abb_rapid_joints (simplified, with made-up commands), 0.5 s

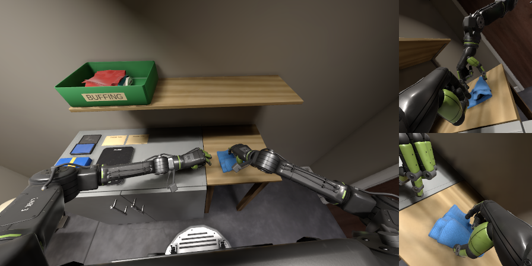R joints 21 57 -50 121 21 -53 50, 432 -203 855, 11 7 -99, 96 24 13, 43, tips 15 8 124, 15 86 125, 7 44 74, -10 41 66, -22 40 59. L joints 55 33 -98 94 27 13 28, 408 -78 875, 16 -65 -74, -16 72 -67, 0, tips 21 -44 80, 17 -48 124, 6 -43 74, -10 -40 66, -22 -38 60. Torso joints 474. Base. Camera 101 -7 1440, 67 -5 -74, -8 -100 0
T_ROB_R: MoveAbsJ [21.2,56.8,-49.8,120.9,20.6,-52.9,50.3], v10, fine, tool0;
T_ROB_R: g_MoveTo 42.7;
T_ROB_R: Set_thumb [14.5,7.5,124.2];
T_ROB_R: Set_index [14.7,86.4,125.3];
T_ROB_R: Set_middle [6.5,43.9,74.2];
T_ROB_R: Set_ring [-9.9,40.5,65.9];
T_ROB_R: Set_little [-21.6,39.6,59.2];
T_ROB_L: MoveAbsJ [55.4,32.7,-97.8,94.0,26.7,13.4,27.6], v10, fine, tool0;
T_ROB_L: g_MoveTo 0.0;
T_ROB_L: Set_thumb [20.9,-44.0,80.2];
T_ROB_L: Set_index [17.3,-47.7,124.1];
T_ROB_L: Set_middle [6.0,-43.4,74.1];
T_ROB_L: Set_ring [-10.1,-40.3,66.2];
T_ROB_L: Set_little [-21.9,-38.4,60.2];
Set_torso [473.7];
Set_base [0.0,0.0,0.0];

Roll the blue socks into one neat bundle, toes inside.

T_ROB_R: MoveAbsJ [18.4,57.3,-49.0,121.7,16.9,-51.2,52.7], v30, fine, tool0;
T_ROB_R: g_MoveTo 44.0;
T_ROB_R: Set_thumb [14.4,7.1,124.1];
T_ROB_R: Set_index [14.8,87.2,125.2];
T_ROB_R: Set_middle [6.5,44.0,74.1];
T_ROB_R: Set_ring [-9.9,40.6,66.1];
T_ROB_R: Set_little [-21.4,39.6,59.2];
T_ROB_L: Set_thumb [21.3,-44.6,80.8];
T_ROB_L: Set_index [17.3,-47.0,124.0];
T_ROB_L: Set_middle [5.9,-43.7,73.9];
T_ROB_L: Set_ring [-10.1,-40.4,66.5];
T_ROB_L: Set_little [-21.8,-38.4,60.1];
